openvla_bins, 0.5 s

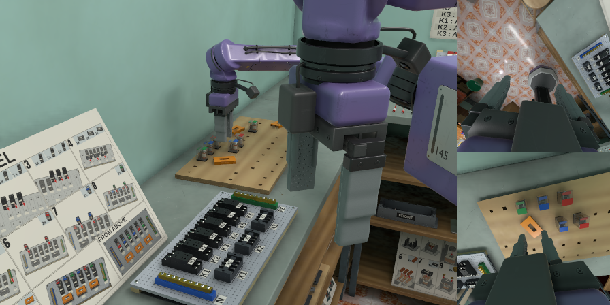R -13 -48 1288, 0 92 38, 36 -36 86, 32. L 91 47 452, -1 92 39, -28 -38 88, 94. Camera 549, 1 -92 -39

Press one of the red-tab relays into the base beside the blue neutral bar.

111 114 190 128 126 127 87 128 128 128 128 128 128 255
